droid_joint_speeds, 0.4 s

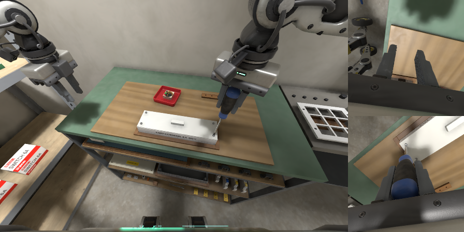R joints 106 44 -91 121 -75 93 111, 351 -141 209, 0 0 -100, 56 83 0, 29. L joints 113 63 -112 98 -80 87 112, 444 335 169, 0 0 -100, 98 -20 0, 32. Torso joints 461. Base. Head 0 50. Camera 117 0 449, 64 0 -77, 0 -100 0

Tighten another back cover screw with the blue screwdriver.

[-0.18, 0.00, 0.20, 0.01, -0.07, 0.12, -2.04, 1.00, 0.00, 0.00, 0.00, 0.00, 0.00, 0.00, 0.00, 0.71, 0.000, 0.000, 0.000, 0.000, 0.00, 0.00]
